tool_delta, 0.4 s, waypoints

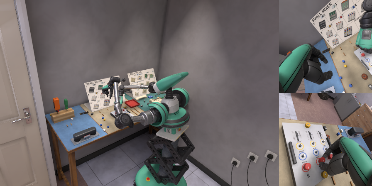R -112 1003 1577, -2 100 -1, -9 -1 -100, 5, tips 16 33 124, 16 60 126, 7 45 62, -11 43 56, -22 42 51. L -199 774 1417, 0 100 0, 67 0 -75, 13, tips 16 -27 124, 15 -67 125, 6 -44 74, -10 -40 66, -21 -39 59. Base. Camera 1065, 4 45 89, 100 -8 0

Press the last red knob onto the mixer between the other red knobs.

R501499506500500500495t501509498i501492497r500500500l501499500 L500500500500500500501t500500500i500500500m500500500r500500500l500500500 B500500500
